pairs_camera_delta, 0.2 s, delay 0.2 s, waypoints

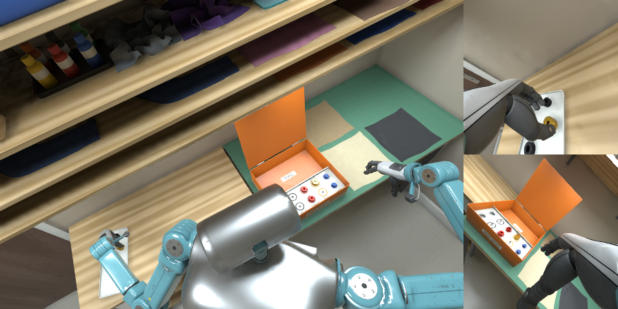R 537 100 938, 15 54 83, -55 -65 53, 96, tips 15 -12 123, 21 106 124, 4 106 125. L -519 396 1183, 17 54 83, 76 46 -46, 43, tips 15 -18 124, 21 -76 126, 4 -76 125. Base. Camera 1178, -16 -54 -83

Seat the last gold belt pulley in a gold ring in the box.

R: position x=+0 y=+0 z=+0 rotation rx=+0.1 ry=+0.3 rz=+0.4 | L: position x=-7 y=+24 z=+18 rotation rx=-0.1 ry=-0.2 rz=+0.1 grip=+1 thumb thumb_x=+0 thumb_y=+1 thumb_z=+0 | base forward=+0 left=+0 turn_left=+0.0
